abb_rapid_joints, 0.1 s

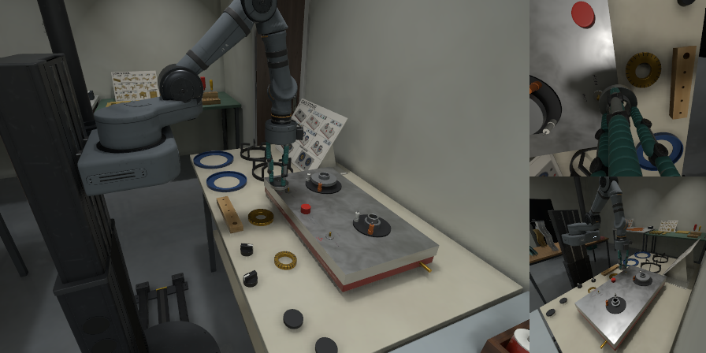R joints -32 32 40 128 -4 13 52, 487 82 134, 0 0 -100, -82 -57 0, 38. Torso joints 876. Base. Camera 109 -728 588, 33 83 -45, 93 -37 1
MoveAbsJ [-31.7,31.9,40.2,128.1,-3.9,13.4,52.2], vmax, fine, tool0;
g_MoveTo 38.4;
Set_torso [876.4];
Set_base [0.0,0.0,0.0];

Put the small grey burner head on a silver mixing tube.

MoveAbsJ [-24.6,30.3,40.6,122.3,-5.3,19.7,43.9], vmax, fine, tool0;
g_MoveTo 0.1;
Set_base [-0.1,0.0,0.0];
